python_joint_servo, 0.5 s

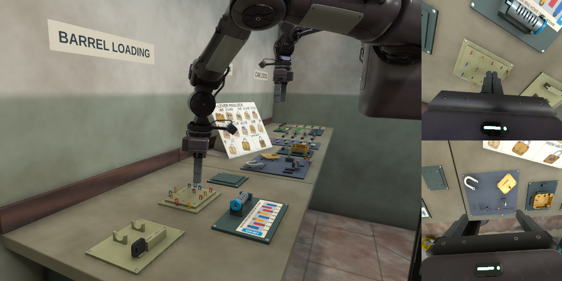R joints -19 131 24 118 -69 33 140, 417 -316 286, 0 0 -100, 0 -100 0, 110. L joints 100 36 -122 90 -64 6 -14, 525 213 77, 3 1 -100, -38 92 0, 1. Torso joints 796. Base. Camera 185 856 325, 42 -89 -19, -90 -43 3
right.servo_j([-0.327, 2.290, 0.415, 2.055, -1.206, 0.581, 2.437])
right.gripper.move(0.110)
left.servo_j([1.749, 0.631, -2.124, 1.564, -1.111, 0.112, -0.250])
left.gripper.move(0.001)
torso.move(0.796)
base.move(0.000, 0.000, 0.000)

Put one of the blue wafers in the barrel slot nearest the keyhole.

right.servo_j([-0.329, 2.290, 0.415, 2.055, -1.204, 0.579, 2.438])
left.servo_j([1.704, 0.761, -1.981, 1.713, -1.250, 0.034, 0.682])
left.gripper.move(0.000)
